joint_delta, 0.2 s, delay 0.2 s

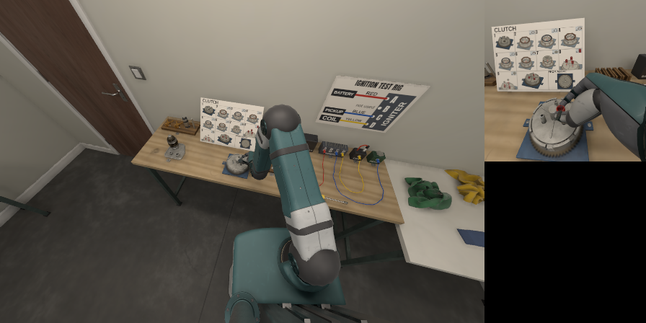R joints -16 53 121 -49 59, 587 190 108, 32 63 -71, 89 -46 0, 5, tips 15 32 124, 16 59 125, 6 45 63. Torso joints 783. Base. Head 1 54. Camera 13 174 876, 59 1 -81, 2 -100 0

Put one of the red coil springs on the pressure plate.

R503520487493501495t501510497i502490497m500500500 B500500500 E499500
